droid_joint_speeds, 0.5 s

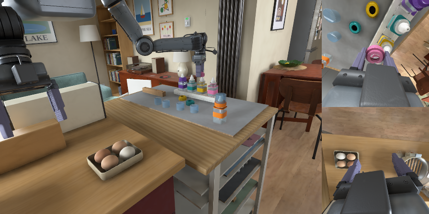R joints -12 -8 20 130 -12 -97 -10, 385 -341 279, 33 -9 -94, -2 -100 9, 94. L joints 15 19 31 72 57 -100 92, 375 616 180, 0 0 -100, -8 100 0, 52. Torso joints 715. Base. Camera 805 -491 436, -52 77 -37, 84 53 -7

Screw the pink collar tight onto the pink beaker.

[-0.01, 0.00, 0.00, 0.00, 0.00, 0.00, 0.00, 0.00, 0.78, 0.08, 0.14, -0.96, 0.19, 0.56, 1.29, 0.51, 0.001, 0.000, 0.000, 0.000]
